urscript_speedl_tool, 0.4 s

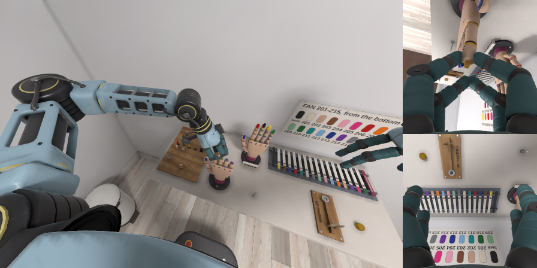R 431 300 162, 0 100 0, -94 0 33, 112, tips 19 -66 131, 19 66 131, -19 66 131, -19 -66 131. L 70 404 271, 47 88 -7, 3 6 100, 8, tips 19 10 128, 19 -14 131, -19 -5 130, -19 3 130. Base. Camera 617, 0 75 66, 100 0 0

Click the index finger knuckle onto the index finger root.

speedl(in_tool([0.000, 0.000, 0.000, 0.00, 0.00, 0.00]), a=5) # right
rq_move(0) # right
set_thumb([0.000, 0.000, 0.000]) # right
set_index([0.000, 0.000, 0.000]) # right
set_middle([0.000, 0.000, 0.000]) # right
set_ring([0.000, 0.000, 0.000]) # right
speedl(in_tool([-0.001, 0.000, 0.001, 0.00, 0.00, 0.00]), a=5) # left
rq_move(255) # left
set_thumb([0.000, 0.000, 0.000]) # left
set_index([0.000, 0.000, 0.000]) # left
set_middle([0.000, 0.000, 0.000]) # left
set_ring([0.000, 0.000, 0.000]) # left
set_base([0.000, 0.000, 0.000])
